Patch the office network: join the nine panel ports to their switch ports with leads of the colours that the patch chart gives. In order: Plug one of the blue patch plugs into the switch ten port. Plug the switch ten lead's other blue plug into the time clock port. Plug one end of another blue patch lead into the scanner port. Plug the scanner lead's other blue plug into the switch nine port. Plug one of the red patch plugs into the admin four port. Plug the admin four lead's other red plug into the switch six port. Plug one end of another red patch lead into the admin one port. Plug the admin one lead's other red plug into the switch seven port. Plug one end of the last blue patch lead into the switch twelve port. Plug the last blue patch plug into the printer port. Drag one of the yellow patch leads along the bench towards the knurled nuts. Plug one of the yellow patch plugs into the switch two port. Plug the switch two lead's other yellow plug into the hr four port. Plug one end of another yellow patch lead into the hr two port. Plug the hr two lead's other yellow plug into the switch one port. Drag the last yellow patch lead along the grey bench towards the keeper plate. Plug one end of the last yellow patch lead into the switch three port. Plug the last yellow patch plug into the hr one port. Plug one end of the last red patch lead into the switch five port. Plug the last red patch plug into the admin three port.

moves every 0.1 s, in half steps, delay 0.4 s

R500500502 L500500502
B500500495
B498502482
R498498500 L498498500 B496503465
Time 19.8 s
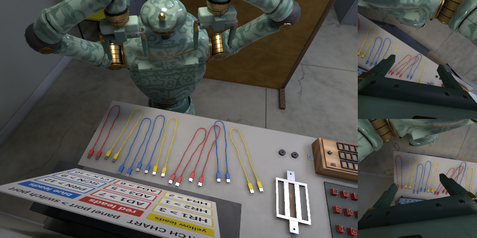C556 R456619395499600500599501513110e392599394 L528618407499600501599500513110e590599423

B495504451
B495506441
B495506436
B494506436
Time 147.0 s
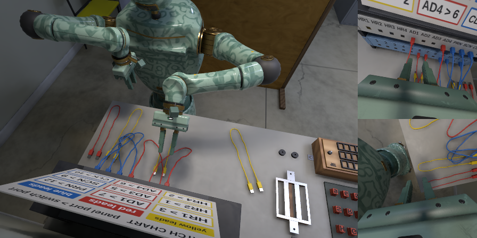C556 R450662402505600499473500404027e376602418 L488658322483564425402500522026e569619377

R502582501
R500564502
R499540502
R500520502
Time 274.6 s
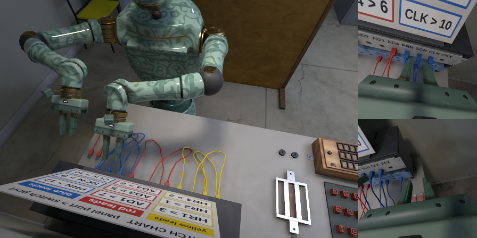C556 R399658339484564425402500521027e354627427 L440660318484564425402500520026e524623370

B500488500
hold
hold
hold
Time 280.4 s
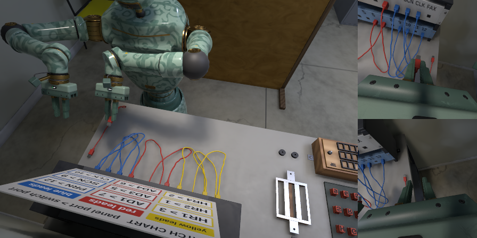C556 R391661360487580442402500522027e337621432 L437663359486574434402500521013e514611376

R507592492480500504500 L511498502
R499580496482500504500
R498562498488500502500
R498538500492500502500
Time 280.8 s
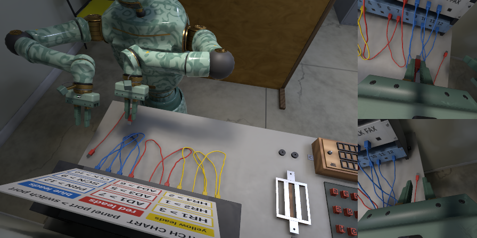C556 R407671355485574435403500522027e348623419 L454663360487581443402500522013e532612377

R498520500
hold
hold
hold
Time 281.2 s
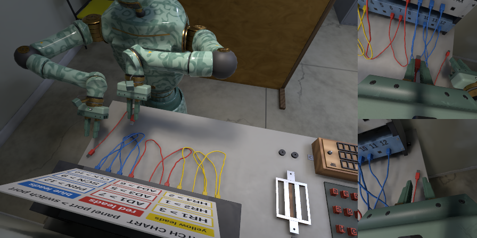C556 R408689354483566427403500522027e349636416 L455662360488582444402500522013e533612377

hold
hold
L500500500
hold
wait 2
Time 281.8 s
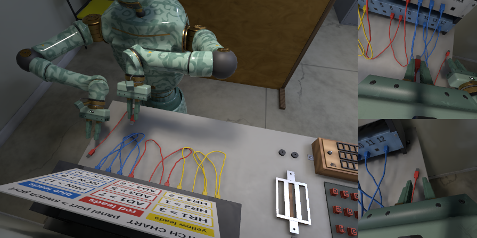C556 R408691354483565426402500522027e349638416 L455663360488582444402500522013e533612377

R501504494498508500500
R501510487500518500500
R503512485500522500500
R503510483500524500500
R503510483500524500500
R503512483500524500500
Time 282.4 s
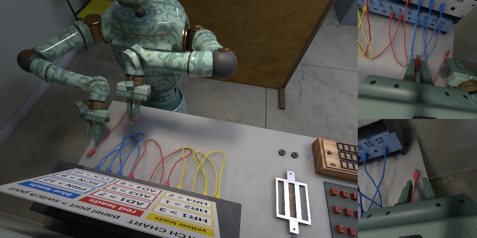C556 R407692353480564426404500527027e350638415 L455663360488582444402500522013e533612377

R498516482500518500500
R494518481500510500500
R490518482
R490518482
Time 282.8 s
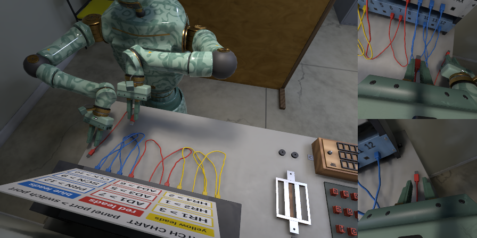C556 R408695349467564431410500543027e358640409 L455663360488582444402500522013e533612377

R493514487
R497510495500500500500
R497506496
R498506498
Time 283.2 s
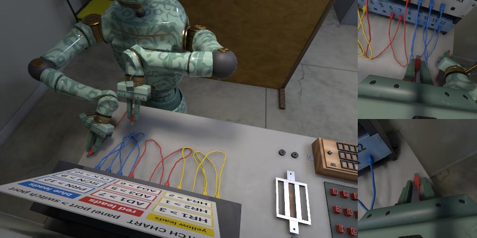C556 R406699344462564434413500550027e362642406 L455663360488582444402500522013e533612377

R498504498
R500504498500500500473
hold
hold
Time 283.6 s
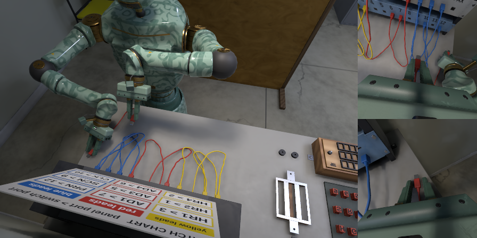C556 R406701343462564434413500550027e362644406 L455663360488582444402500522013e533612377

hold
R501488504 L500484500
R506456511 L500458500
R509422512 L503434495
